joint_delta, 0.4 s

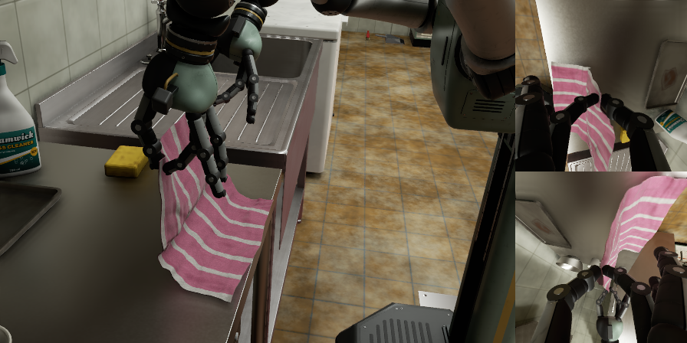R joints 97 -20 -63 51 -68 -12 -27, 576 349 217, 27 64 -72, -95 7 -30, 0, tips 0 -9 146, 23 78 145, 0 8 148, -23 77 145. L joints -32 137 9 60 -62 49 -87, 584 619 217, 25 0 -97, 97 -7 25, 0, tips 0 7 146, 23 -87 141, 0 -10 148, -23 -78 145. Torso joints 666. Camera 381 1247 529, 11 -89 -45, -99 -14 4

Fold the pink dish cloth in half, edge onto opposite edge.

R499501500501500499500500t500514493i500500500m500479490r500501500 L500499501503500497502500t500486493i500498498m500522489r500501500
